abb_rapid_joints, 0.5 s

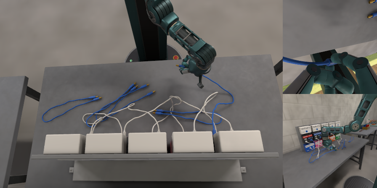R joints -39 13 79 9 -91 155, 313 182 865, -35 -47 -81, -28 -77 57, 21, tips 0 29 106, 10 6 151, -14 8 153. Torso joints 805. Base. Camera 769 67 1799, -33 -10 -94, 1 99 -11
MoveAbsJ [-38.6,13.5,78.9,9.3,-91.4,154.9], vmax, fine, tool0;
g_MoveTo 21.0;
Set_thumb [0.0,29.4,105.9];
Set_index [9.8,5.6,151.3];
Set_middle [-13.7,7.9,153.0];
Set_torso [805.4];
Set_base [0.0,0.0,0.0];

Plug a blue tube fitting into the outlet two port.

MoveAbsJ [-19.8,8.3,102.9,33.7,-105.4,116.6], vmax, fine, tool0;
g_MoveTo 6.5;
Set_thumb [0.0,29.3,106.0];
Set_index [-9.2,-5.2,139.0];
Set_middle [2.7,-1.2,143.9];
